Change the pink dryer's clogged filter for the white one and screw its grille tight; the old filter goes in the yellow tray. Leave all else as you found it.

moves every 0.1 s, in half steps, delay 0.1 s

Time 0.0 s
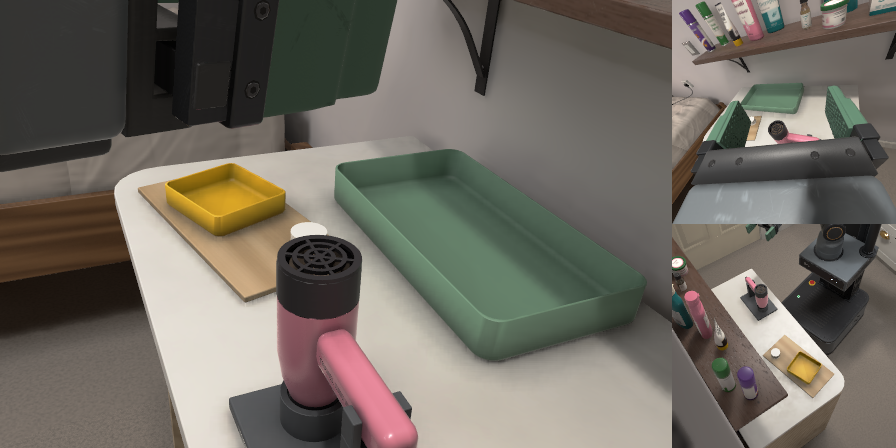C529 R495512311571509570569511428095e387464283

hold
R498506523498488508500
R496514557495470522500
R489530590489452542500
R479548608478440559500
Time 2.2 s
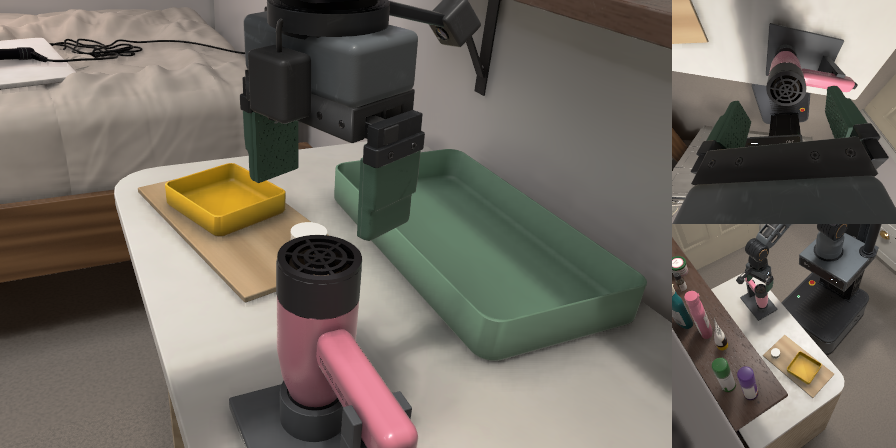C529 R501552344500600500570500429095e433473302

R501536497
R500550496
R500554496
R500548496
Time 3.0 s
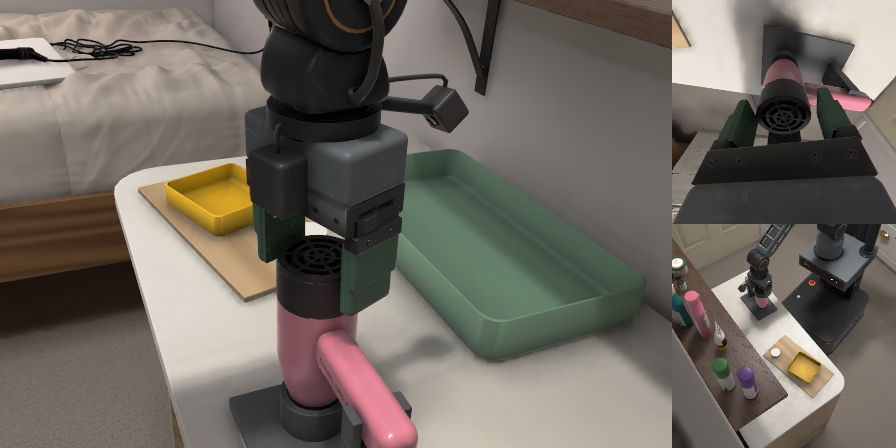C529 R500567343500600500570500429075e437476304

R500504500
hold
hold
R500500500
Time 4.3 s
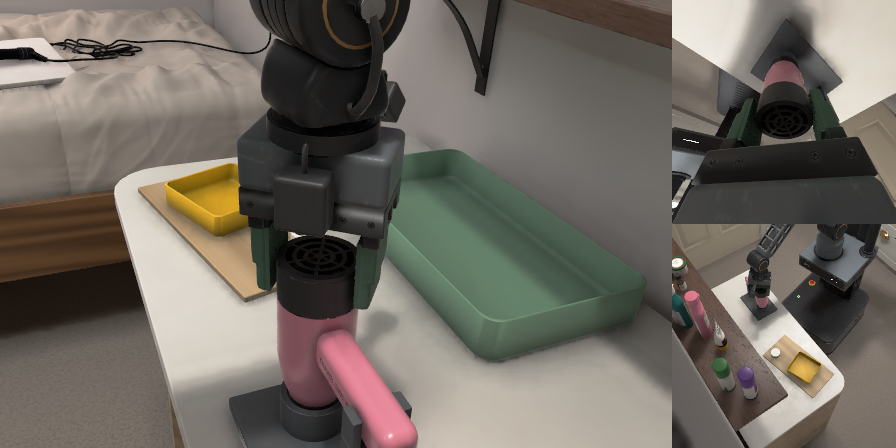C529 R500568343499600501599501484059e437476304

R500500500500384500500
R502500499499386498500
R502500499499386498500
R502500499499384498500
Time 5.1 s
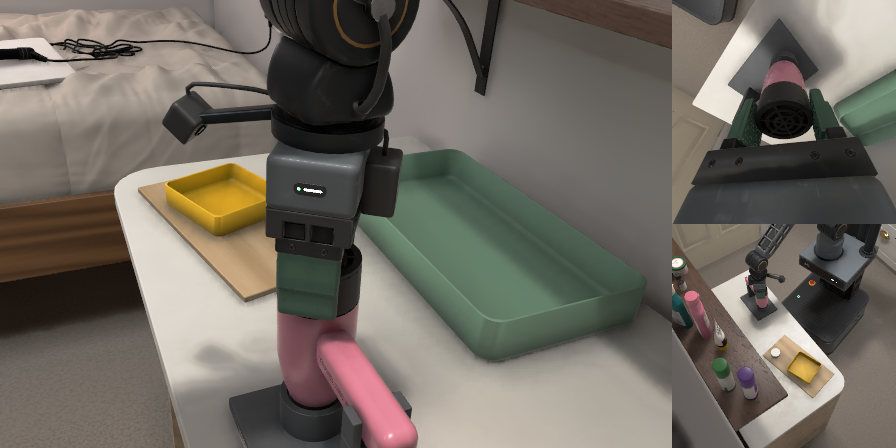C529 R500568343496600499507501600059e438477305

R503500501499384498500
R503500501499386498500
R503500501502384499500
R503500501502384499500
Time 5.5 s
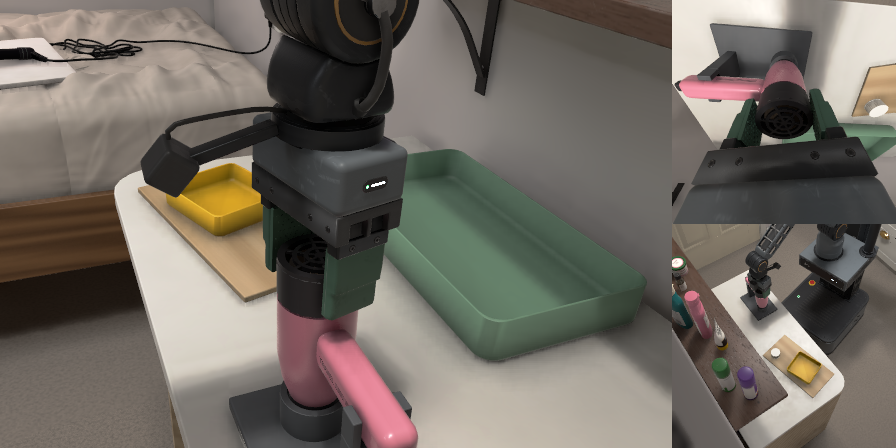C529 R500568343496600497430499572059e439477305

R501500502501384497500
R502500503501384497500
R502500503502386499500
R502500503502384499500
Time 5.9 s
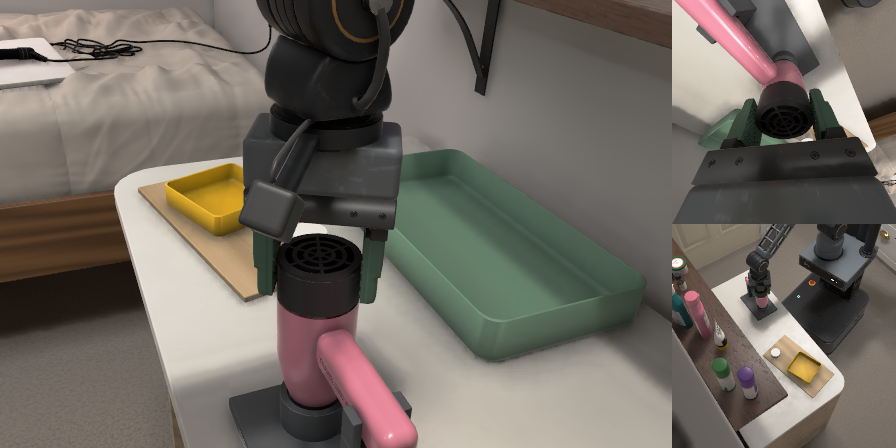C529 R500568342497600496400497496059e438477305

R501500502501386497500
R501500502501386497500
R501500502502384499500
R501500502502384499500
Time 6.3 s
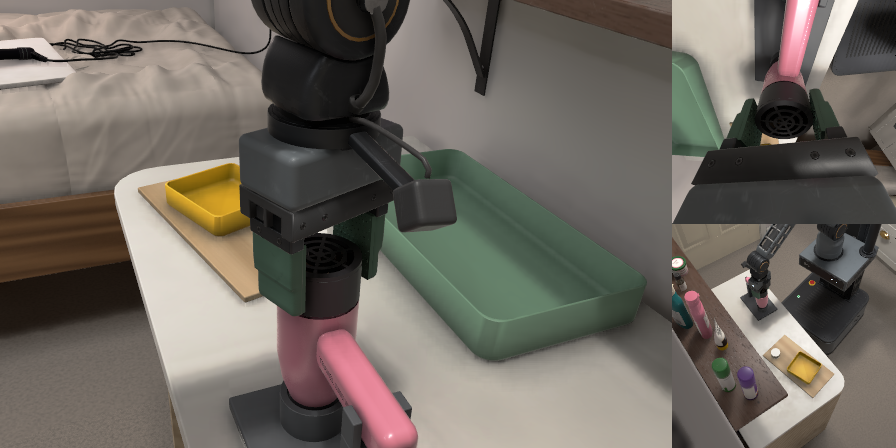C529 R500568342499600497436497423059e438476305

R501500502502390499510
R501500502502424499500
hold
R501500502502532499500
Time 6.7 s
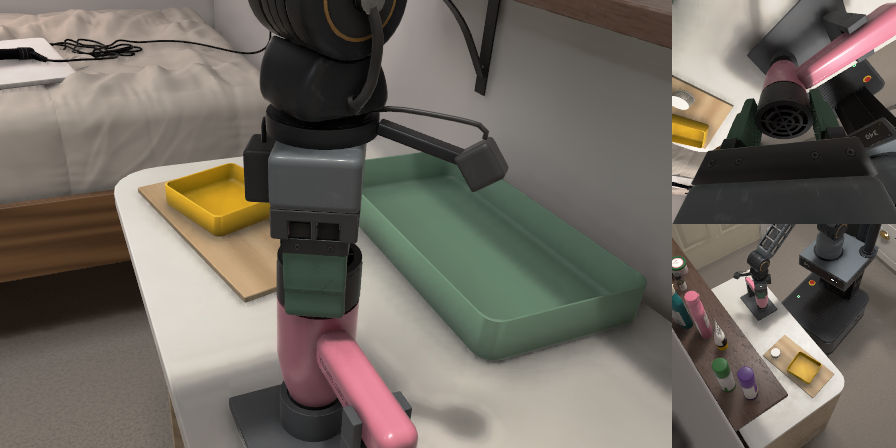C529 R500568343500600498495498400059e437476305

R500500500502586499500
R500500500500612500500
R500500500501614502500
R500500500503614501500
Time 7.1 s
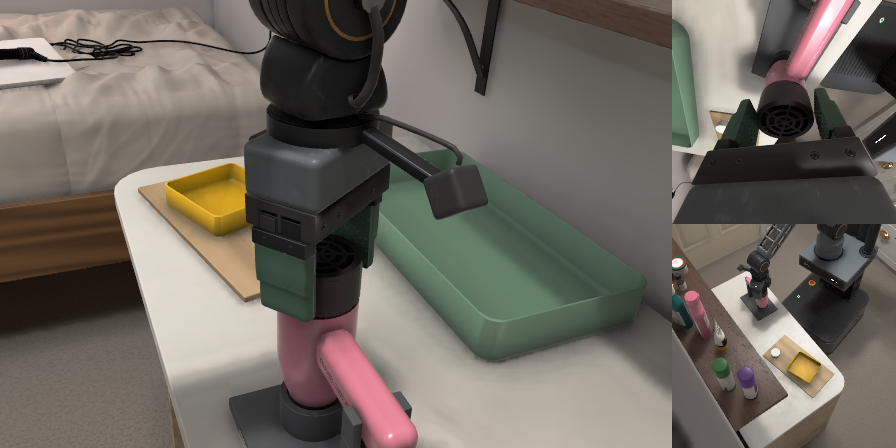C529 R500568343500600497439497420069e437476305

R499500498503614501500
R500500500501614502500
R500500500501614502500
R500500500502616499500
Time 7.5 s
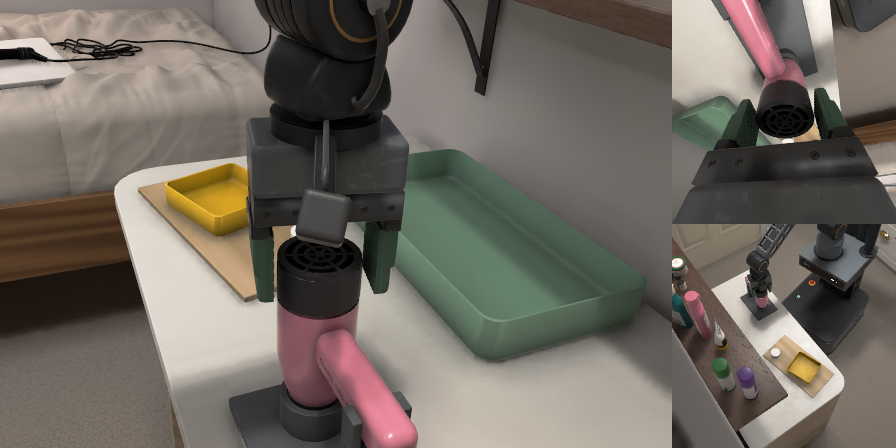C529 R500568343498600498400498491069e438476305

R500500500502616499500
R498500501502614499500
R500500500501614502500
R500500500501614502500
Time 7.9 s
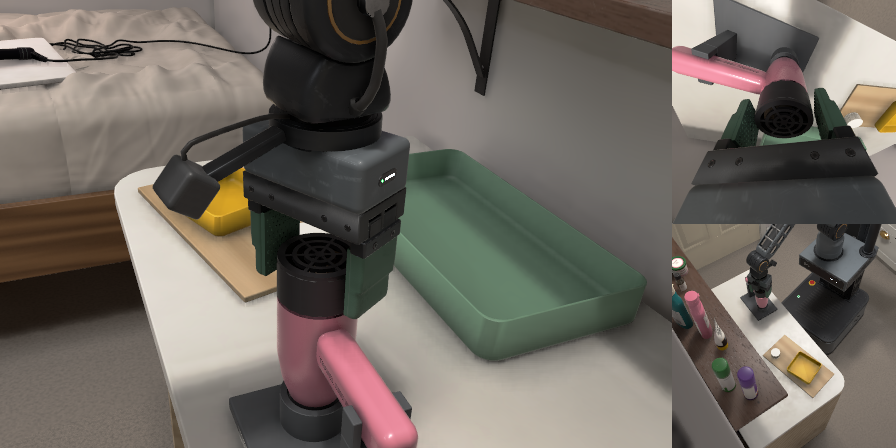C529 R500568343499600499427500568069e438476305

R500500500500616500500
R500500500500616500500
R500500500500614500500
R500500500500614500500
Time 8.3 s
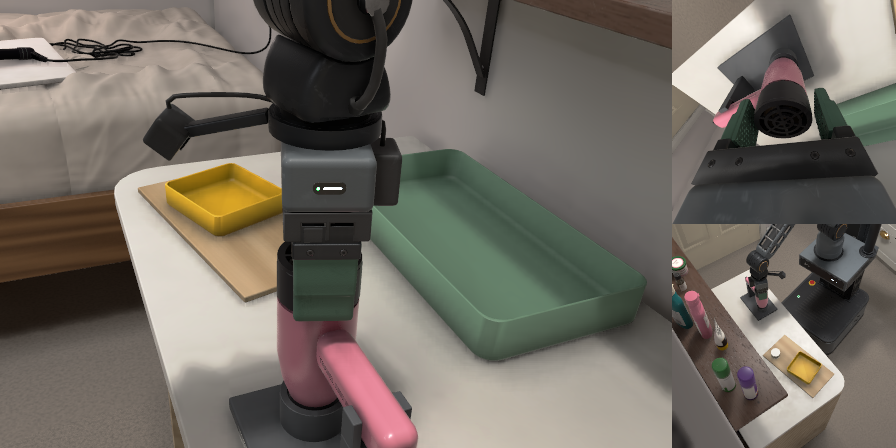C529 R500568343498600499502501600069e438476305

R500500500500614500500
R500500500502616499500
R500500500502616499500
R500498500500616500500
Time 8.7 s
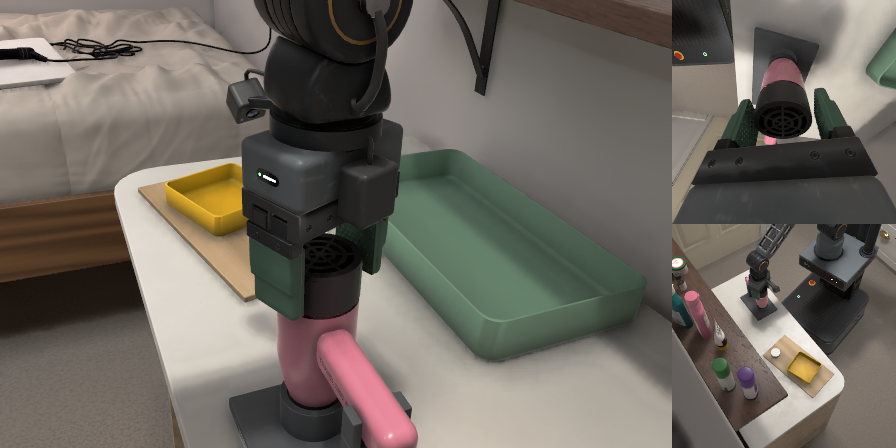C529 R500568343499600499575502566069e438476305

R500500500501616502500
R500500500501616502500
R500500500500614500500
R500500500500614500500
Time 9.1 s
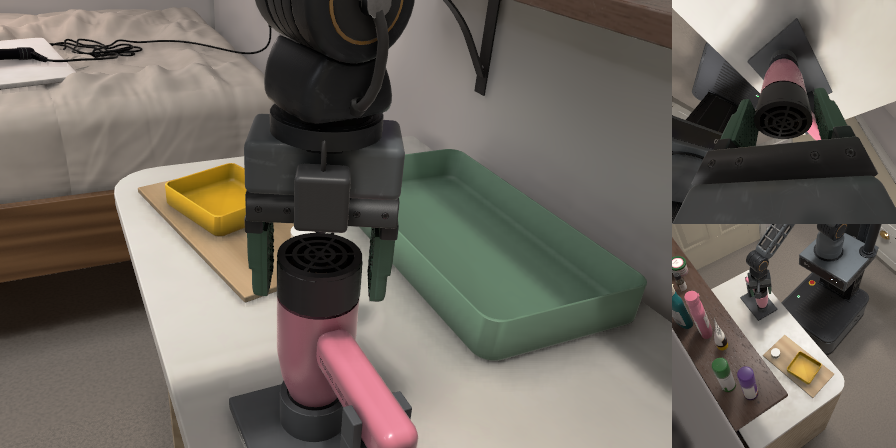C529 R500568343498600499599502488069e438476305

R500500500500608500483
R500500500500576500500
R500500500500538500500
hold
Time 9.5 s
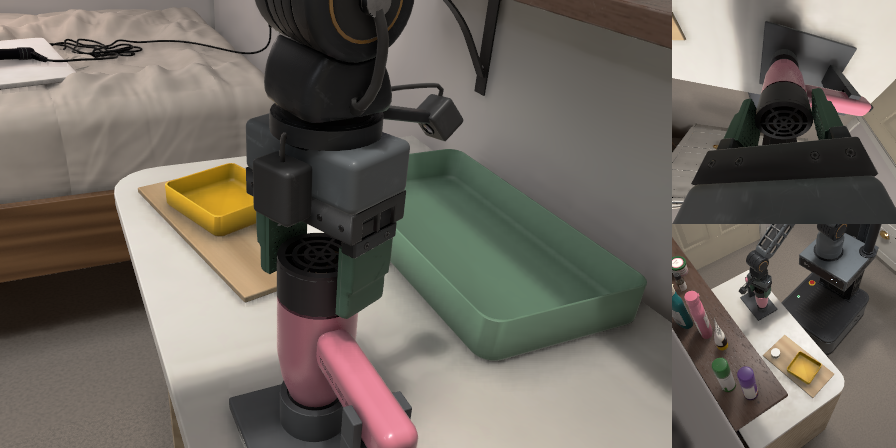C529 R500568343498600499572500431060e438476305

R500500500500504500500
hold
hold
R500500500500452500490
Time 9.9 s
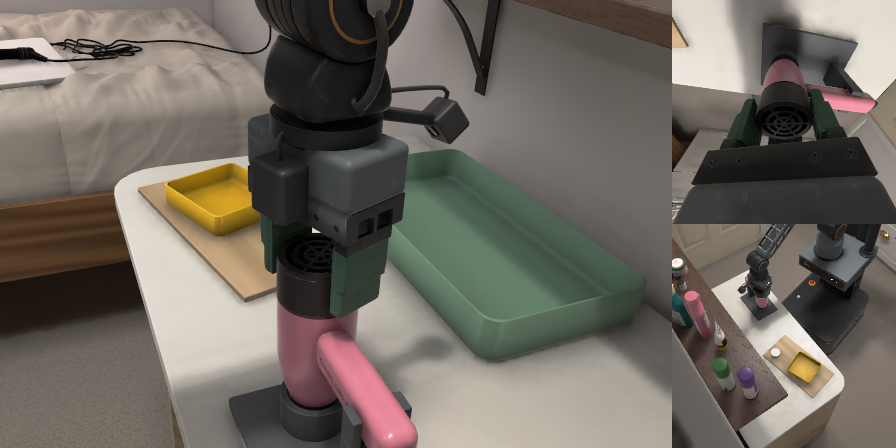C529 R500568343498600499570500428059e438476305

R500500500500406500500
R500500500500386500500
R500500500500386500500
R500500500500384500500
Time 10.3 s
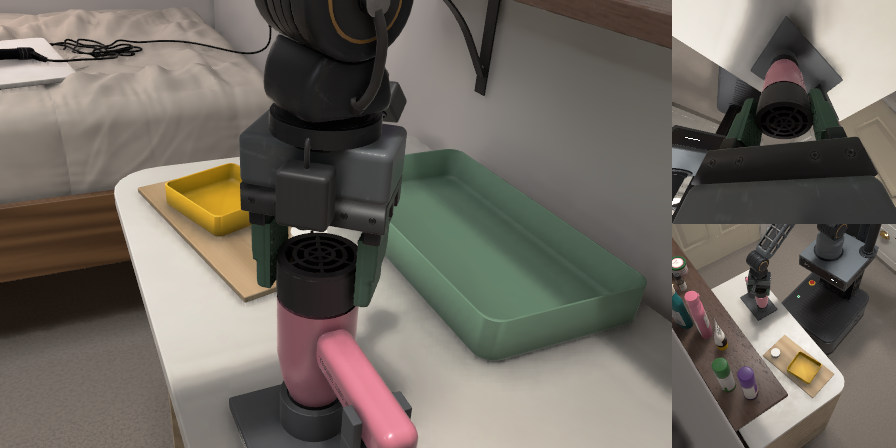C529 R500568343498600499599502484059e438476305

R502500499500386500500
R502500499499384498500
R502500499499384498500
R502500499500384500500
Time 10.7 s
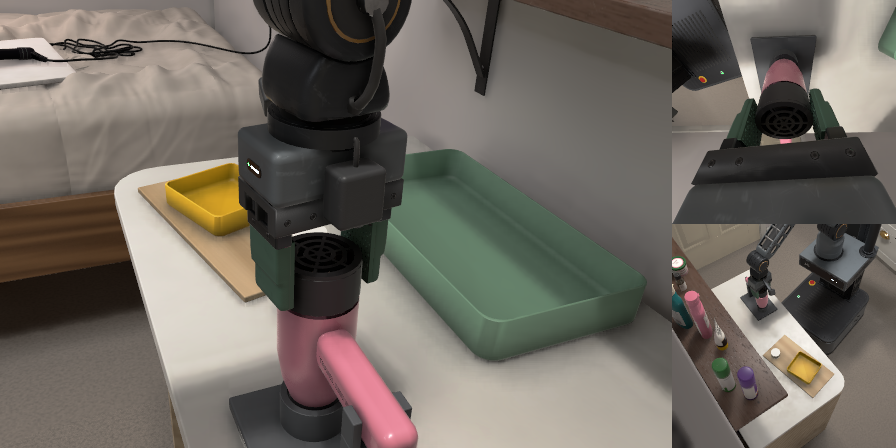C529 R500567343498600499578502563059e438476305

R503500501500386500500
R503500501501386497500
R503500501502386499500
R503500501500386500500
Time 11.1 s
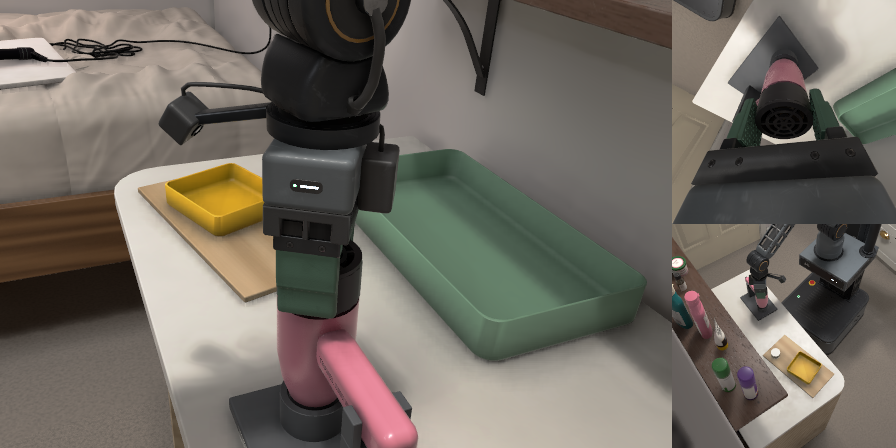C529 R500567343498600498506502600059e438476305

R503500501500386500500
R503500501502386499500
R504500502502384499500
R504500502500384500500
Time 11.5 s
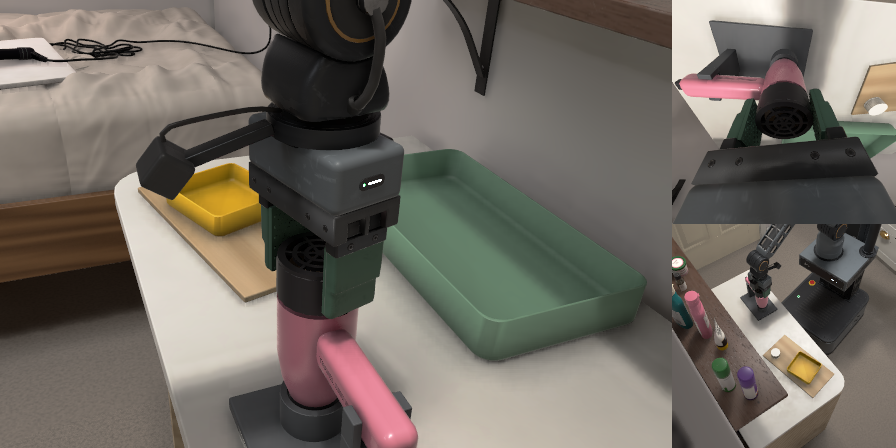C529 R500567342498600498430500572059e438476305

R504500502500384500500
R502500503500386500500
R502500503500386500500
R502500503500386500500
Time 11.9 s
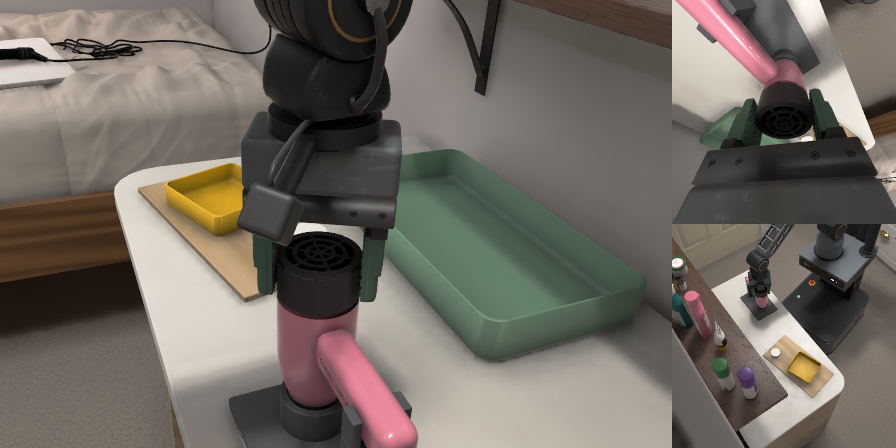C529 R500567342498600498400498496059e438476305

R502500503500384500500
R501500502500384500500
R501500502500386500500
R499500503500386500500
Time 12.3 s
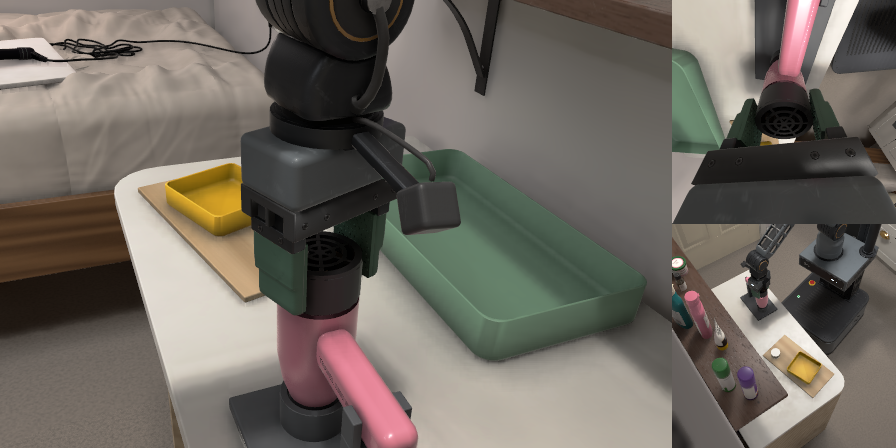C529 R500567343498600499436498423059e438476305

R499500503500390500510
R499500503500422500500
R499500503500470500500
R498500501500534500500
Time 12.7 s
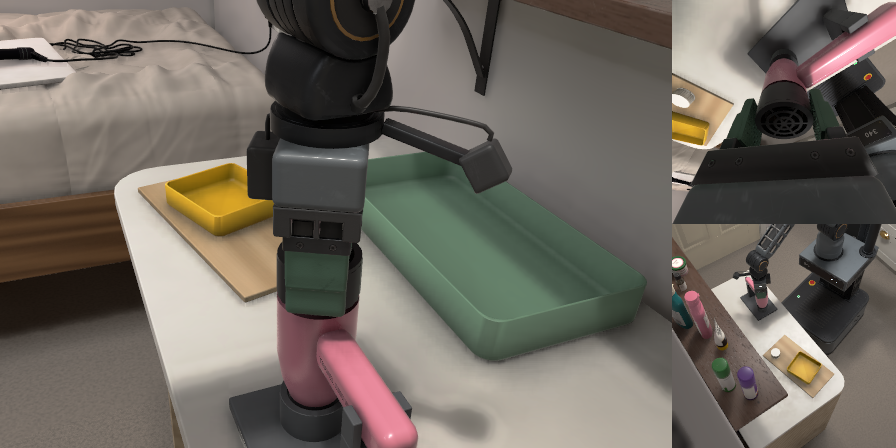C529 R500567343498600499495498400062e438476305

R500500500500586500500
R500500500500610500500
R500500500500614500500
R500500500500614500500
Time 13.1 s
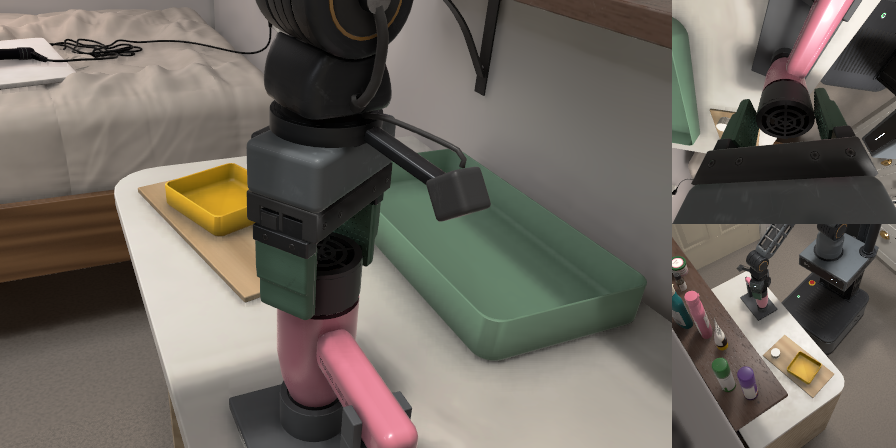C529 R500567343498600499440498420069e438476305

R500500500500616500500
R500500500500616500500
R500500500500616500500
R500500500500614500500
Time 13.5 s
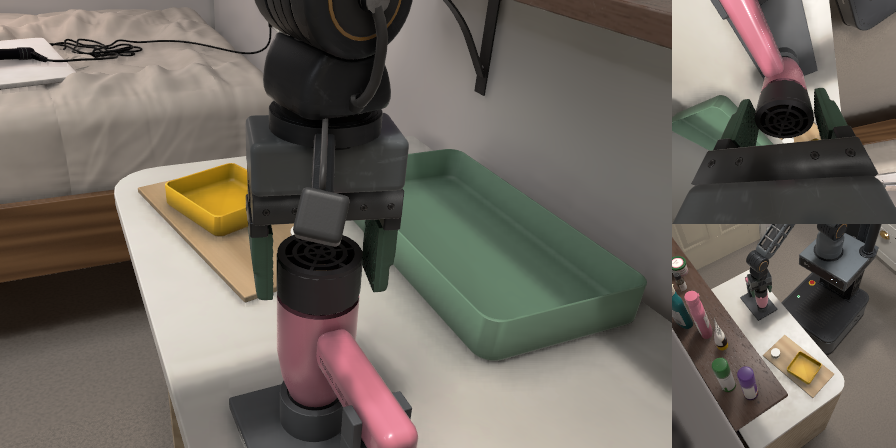C529 R500567343498600498400498492069e438476305

R500500500500614500500
R500500500500616500500
R500500500502614499500
R500500500502614499500
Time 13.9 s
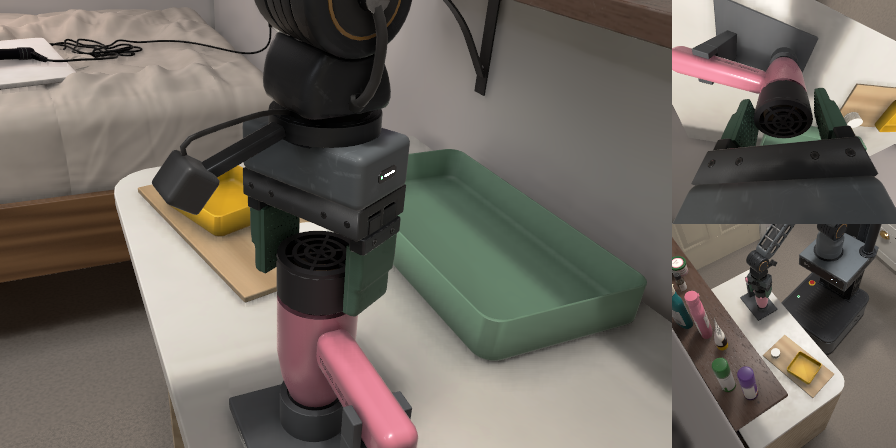C529 R500567343498600498427500568069e438476305

R499500498501616502500
R502500499501616502500
R502500499500616500500
R500498500500614500500
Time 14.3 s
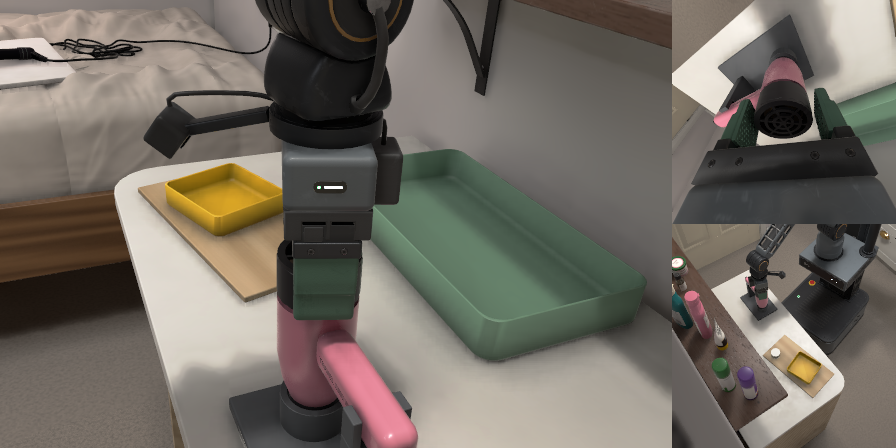C529 R500567343498600499502501600069e438476305

R498500501500614500500
R500500500500614500500
R500500500500608500483
R500500500502576499500
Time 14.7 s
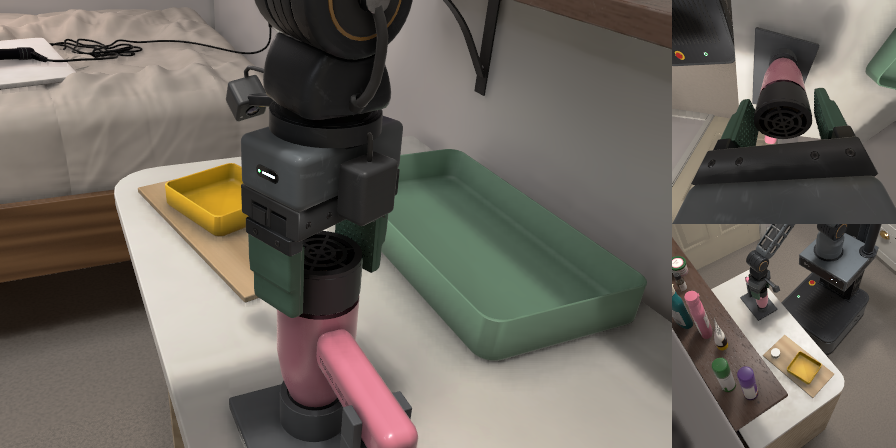C529 R500567343498600498575502566069e438476305

R500500500502538499500
R500500500500512500500
hold
R500500500
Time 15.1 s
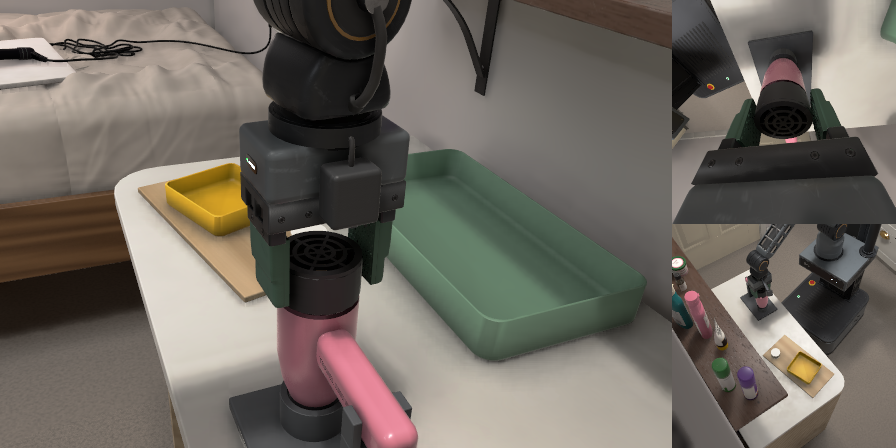C529 R500567343498600498590502544059e438476305

R501500502500500500500
hold
R501500502500500500491
hold
hold
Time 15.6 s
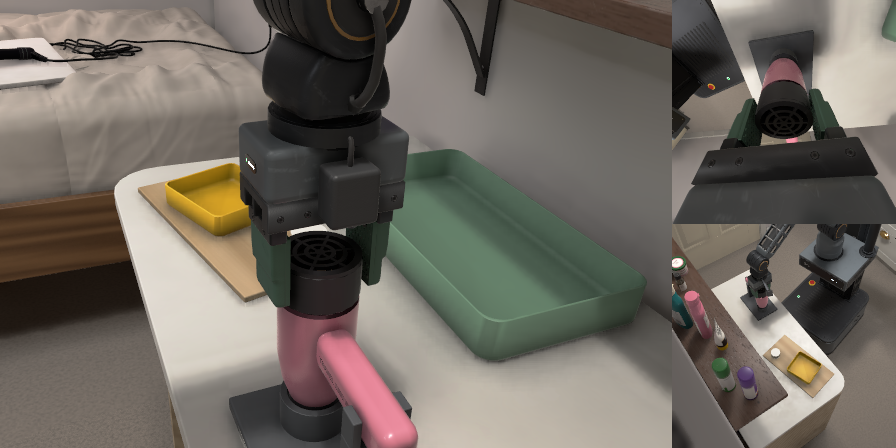C529 R500567343498600498590502544058e438476305

R501500502500454500500
R503500501500408500500
R503500501500386500500
R503500501500384500500
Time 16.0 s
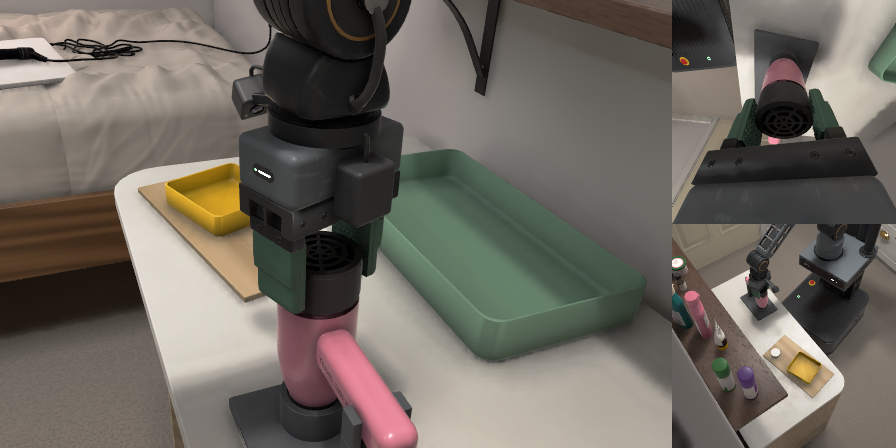C529 R500567343498600499564502577058e438476305

R503500501500382500500
R503500501500384500500
R503500501499382498500
R501500502499382498500
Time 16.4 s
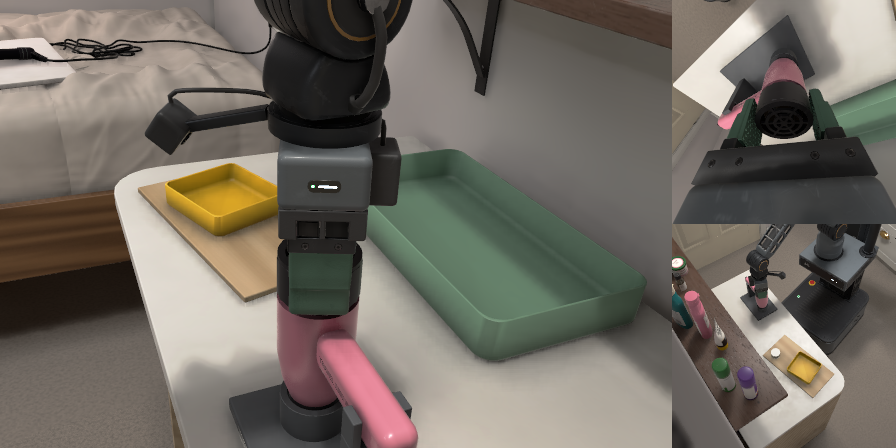C529 R500567343498600499486501599058e438476305

R501500502499382498500
R501500502499384498500
R503500501499384498500
R501500502499384498500
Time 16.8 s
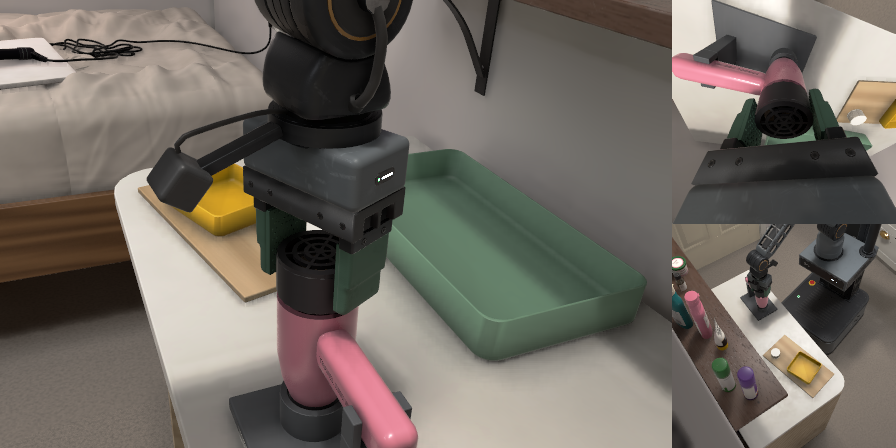C529 R500567343498600499417499556058e438476305

R501500502499384498500
R501500502499382498500
R501500502499382498500
R501500502501382497500
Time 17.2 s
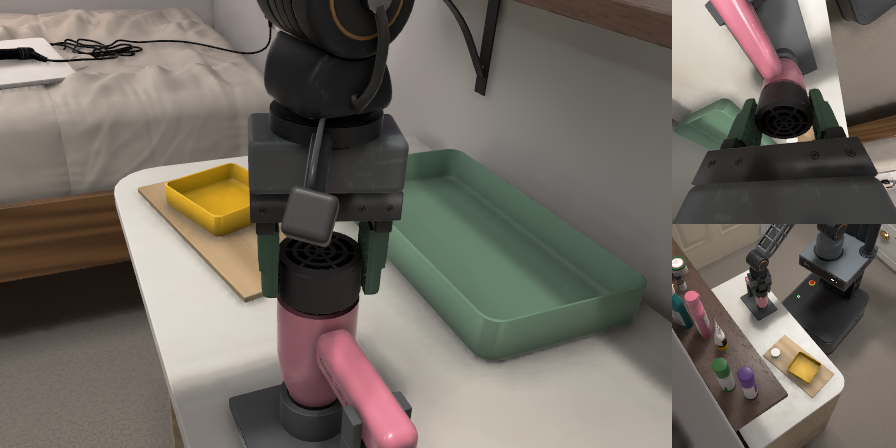C529 R500567343497600499403497476058e438476305

R501500502501384497500
R501500502501386497500
R501500502501384497500
R501500502501392497510
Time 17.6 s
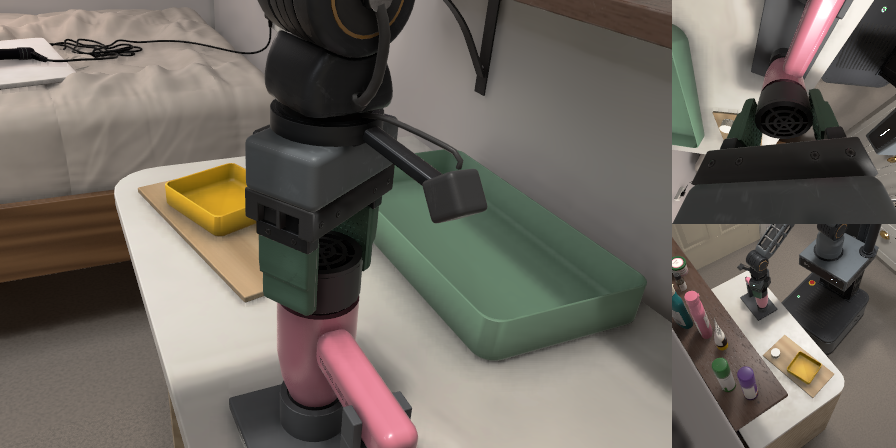C529 R500567343497600498453497412058e438476305

R501500502502424499500
R501500502502470499500
R501500502502534499500
R500500500502586499500
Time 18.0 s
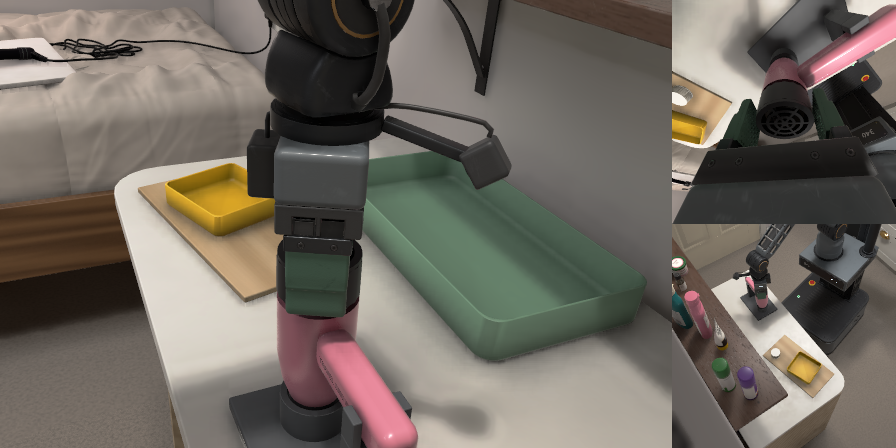C529 R500567343498600498493498400068e438476305

R500500500502610499500
R500500500500614500500
R500500500500614500500
R500500500500616500500
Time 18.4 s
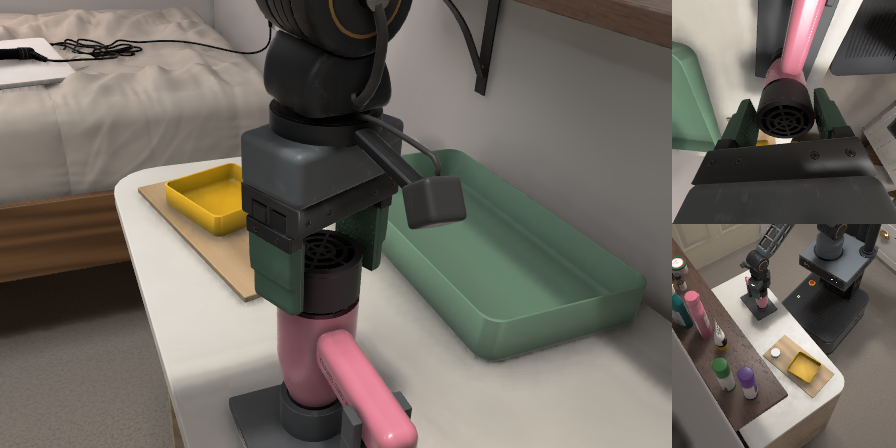C529 R500567343498600499424498435068e438476305

R499500498500614500500
R499500498501614502500
R500500500501614502500
R500500500500616500500
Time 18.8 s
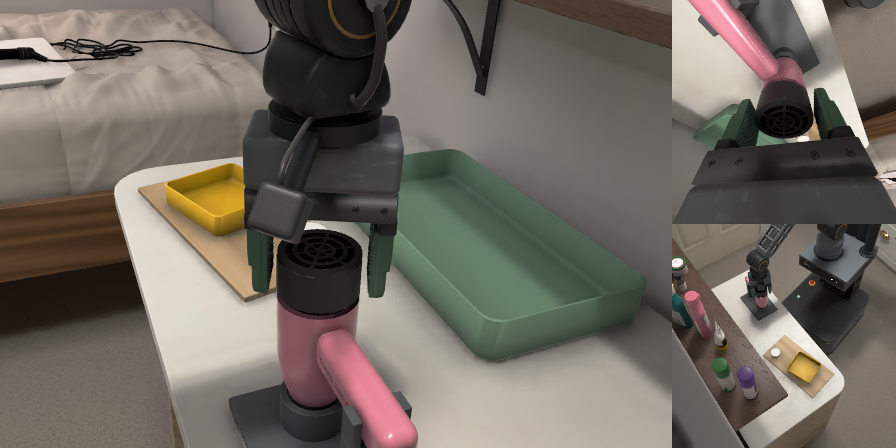C529 R500567343498600499401498512068e437476305

R500500500500616500500
R500498500500614500500
R500500500500616500500
R500500500500614500500
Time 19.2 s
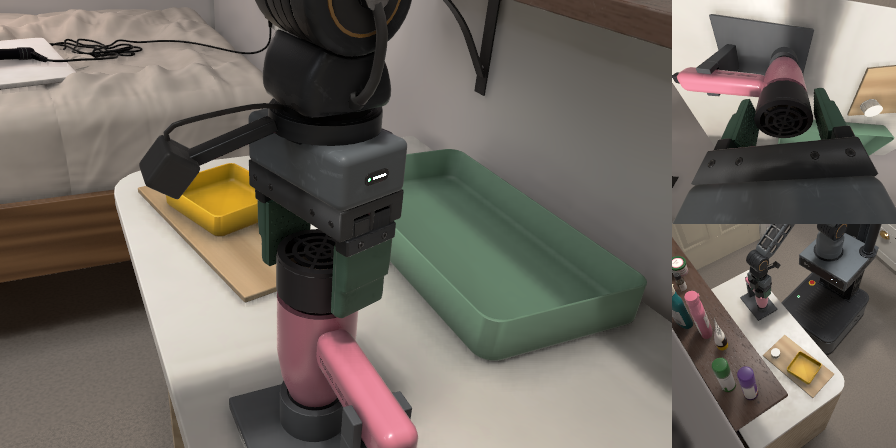C529 R500567343498600499442500582068e437476305

R500500500501616502500
R500500500501616502500
R500500500500614500500
R500500500500614500500
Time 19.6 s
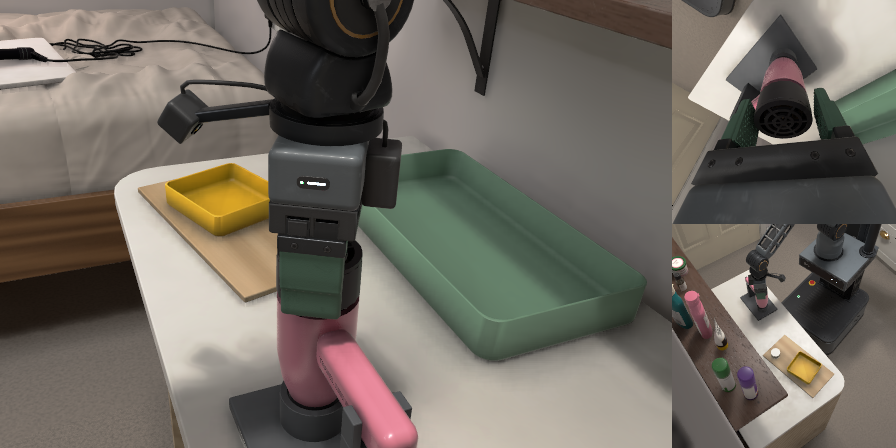C529 R500567343498600499522502597068e438476305

R500500500500616500500
R500500500500610500483
R500500500500576500500
R500500500502536499500
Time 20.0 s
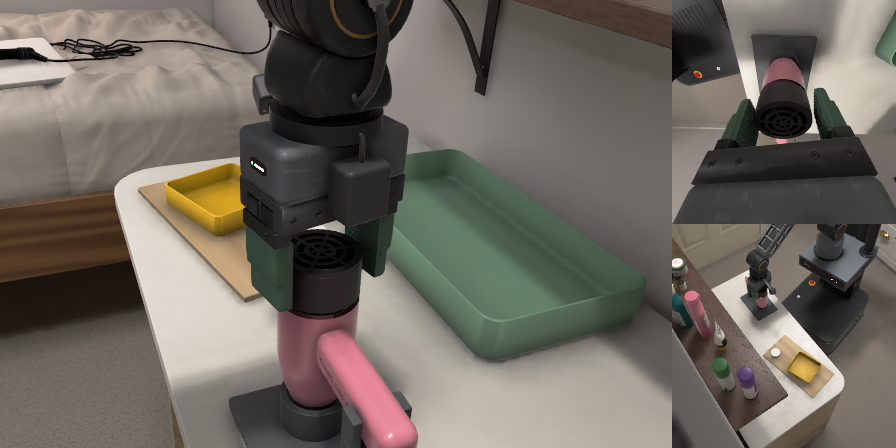C529 R500567343498600498585503553068e438476305

R500500500500512500500
R500500500500498500500
R500500500500458500500
R503500501500418500500
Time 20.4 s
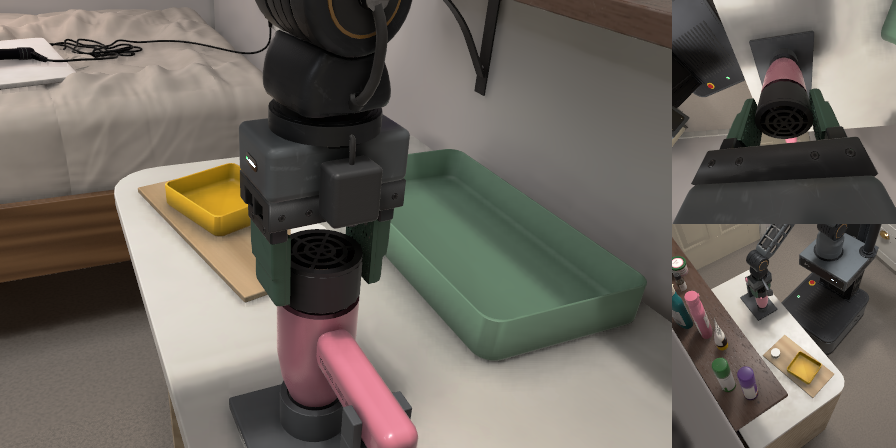C529 R500567343498600499588502548059e438476305

R503500501500398500500
R503500501500394500500
R501500502499394498490
R501500502499394498500
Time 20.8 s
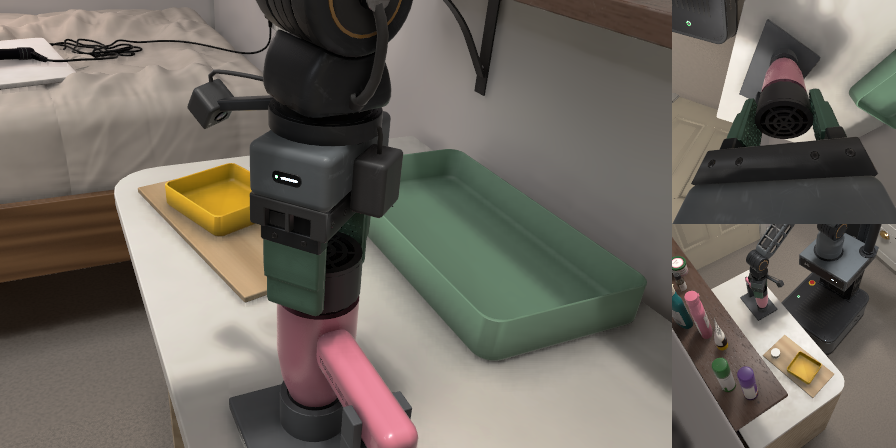C529 R500567343498600499534502594059e438476305

R501500502500394500500
R503500501500394500500
R503500501500394500500
R501500502500394500500
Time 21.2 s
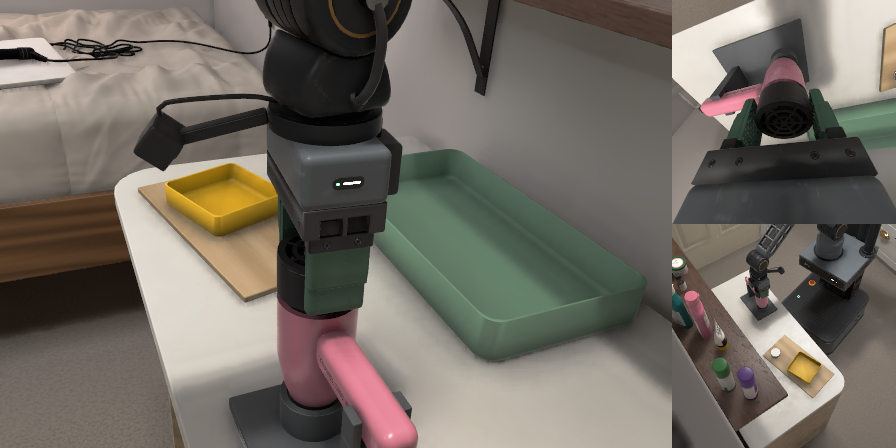C529 R500567343498600499459500591058e438476305

R501500502499394498500
R501500502499394498500
R501500502500394500500
R501500502500394500500
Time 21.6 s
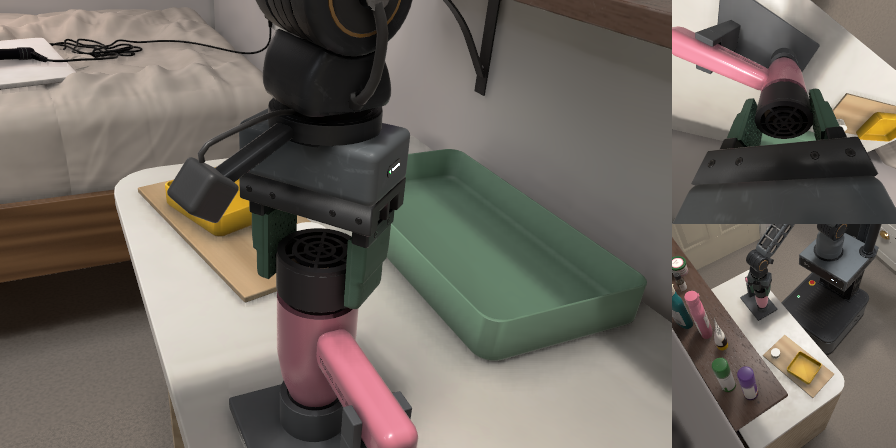C529 R500567343498600499407499538058e438476305

R501500502499394498500
R501500502501396497500
R501498502500394500500
R501498502500394500500
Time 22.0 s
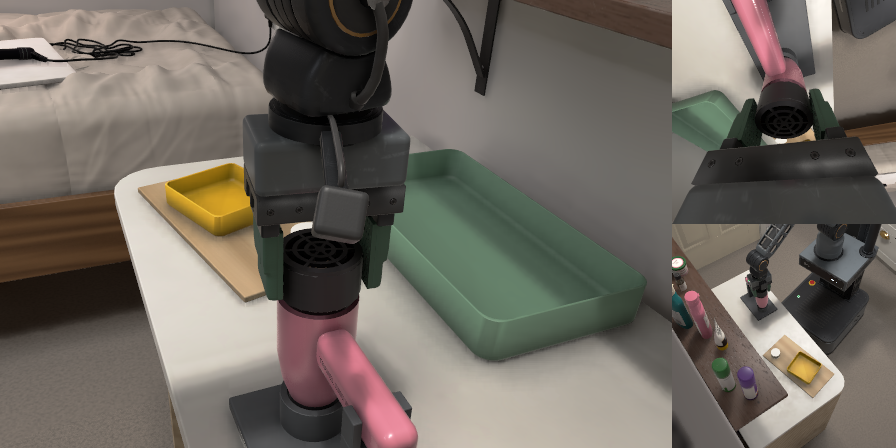C529 R500567343498600498407497463058e437476305

R501498502502394499500
R501496502502394499500
R501496502502396499500
R501496502502402499500
